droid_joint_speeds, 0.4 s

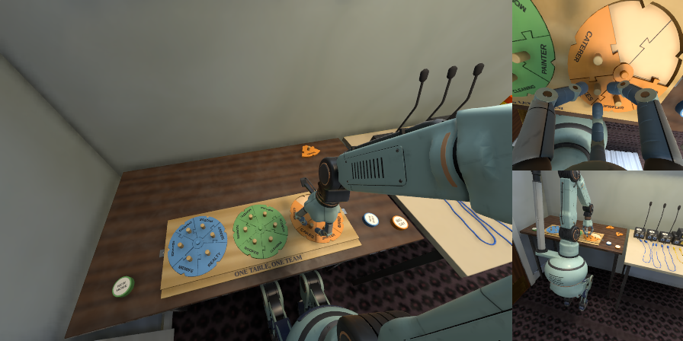R joints 8 -9 141 2 37 98, 250 -38 832, -1 -1 -100, -30 -95 1, 33, tips 0 -25 146, 21 12 146, -21 12 146. Torso joints 121. Base. Head -13 50. Camera 65 193 1367, 63 -14 -76, -22 -98 0

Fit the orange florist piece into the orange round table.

[0.20, 0.05, -0.21, 0.05, 0.17, -0.19, 0.74, 0.000, -0.003, 0.000, 0.000, 0.000, 0.000, -0.001, 0.000, 0.002, 0.000, 0.000, 0.000, 0.000, 0.00, 0.00]
